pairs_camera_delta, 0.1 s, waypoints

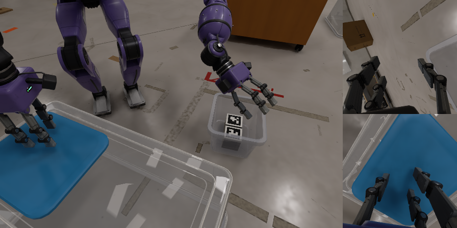R -329 45 489, 3 71 71, 1 71 -71, 49. L 292 -14 650, 59 80 -7, -34 33 88, 83. Camera 782, -2 -70 -71

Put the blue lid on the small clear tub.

R: position x=+0 y=+11 z=+12 rotation rx=+0.2 ry=-0.1 rz=+0.2 | L: position x=-37 y=+11 z=-18 rotation rx=-5.2 ry=+6.9 rz=+4.0 grip=-3
